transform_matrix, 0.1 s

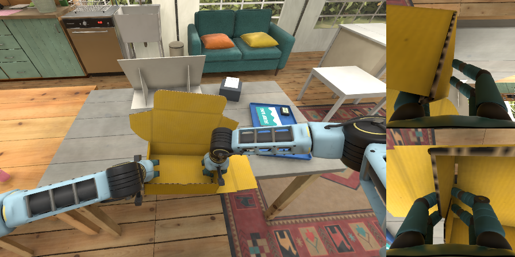R 466 -120 802, 18 0 -98, 1 100 0, 0, tips 19 -7 131, 19 7 130, -19 8 131, -19 -7 131. L 464 124 864, 61 -1 -79, 2 100 1, 3, tips 19 8 128, 19 -11 128, -19 -15 130, -19 4 127. Base. Head -6 46. Camera 133 -8 1390, 69 -7 -72, -10 -99 0
right matrix: -0.984 0.010 0.179 0.466 0.010 1.000 -0.001 -0.120 -0.179 0.001 -0.984 0.802; gripper: 0.000; thumb: 0.019 -0.007 0.131; index: 0.019 0.007 0.130; middle: -0.019 0.008 0.131; ring: -0.019 -0.007 0.131
left matrix: -0.791 0.020 0.611 0.464 0.020 1.000 -0.007 0.124 -0.611 0.006 -0.791 0.864; gripper: 0.003; thumb: 0.019 0.008 0.128; index: 0.019 -0.011 0.128; middle: -0.019 -0.015 0.130; ring: -0.019 0.004 0.127
base: 0.000 0.000 0.000
head: -0.101 0.800

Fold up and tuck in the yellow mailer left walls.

right matrix: -0.983 0.010 0.181 0.466 0.009 1.000 -0.004 -0.121 -0.181 -0.002 -0.984 0.800; thumb: 0.018 0.000 0.129; index: 0.019 -0.006 0.124; middle: -0.019 -0.002 0.126; ring: -0.019 0.003 0.126
left matrix: -0.787 0.020 0.617 0.464 0.019 1.000 -0.008 0.126 -0.617 0.005 -0.787 0.858; gripper: 0.000; thumb: 0.019 -0.010 0.117; index: 0.019 0.018 0.110; middle: -0.019 0.020 0.107; ring: -0.019 -0.022 0.107
